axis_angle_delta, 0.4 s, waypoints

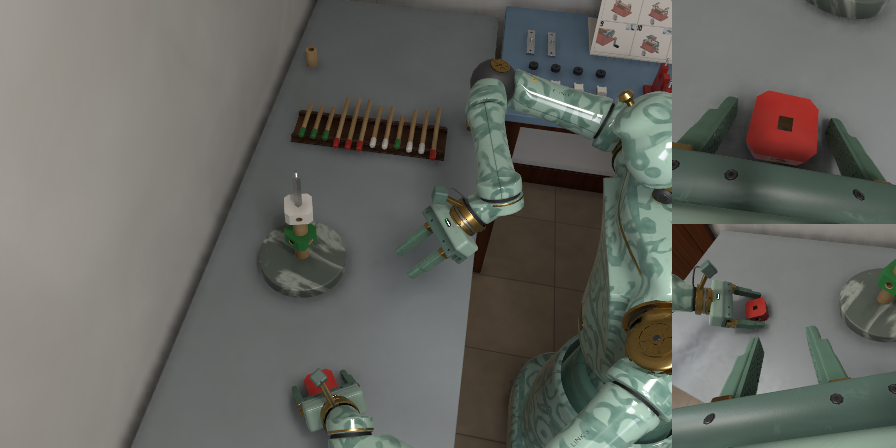R 528 74 233, 67 40 -62, 52 -86 0, 45. L 661 252 20, 42 -66 -62, -85 -53 0, 91. Base. Camera 497 813 1232, 14 -62 -77, -98 -21 -1

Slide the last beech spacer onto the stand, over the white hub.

right position: 0.0 0.0 0.0
left position: 0.0 0.0 0.0; rotation: 0.61 -0.42 0.67 0.1; gripper: 5.1
base: 0.0 0.0 0.0
